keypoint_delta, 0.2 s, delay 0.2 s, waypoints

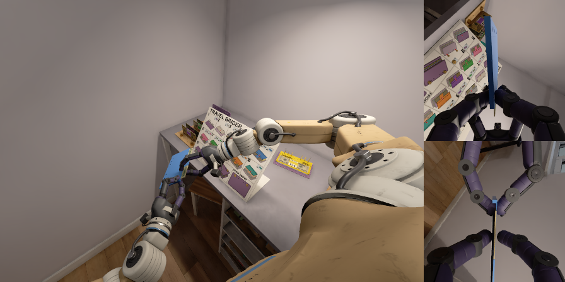R -95 434 369, -85 52 -4, -52 -85 8, 5, tips 0 -10 146, 0 11 147. L -113 441 332, 13 8 99, -52 -84 13, 0, tips 0 6 144, 0 -6 145. Base. Head -40 39. Camera 668, 0 63 77, 100 0 0

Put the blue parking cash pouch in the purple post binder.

R493504500498496500503504499t500533479i500455466 L500500500499499500499499500t500472481i500541468 B499500500 E501500
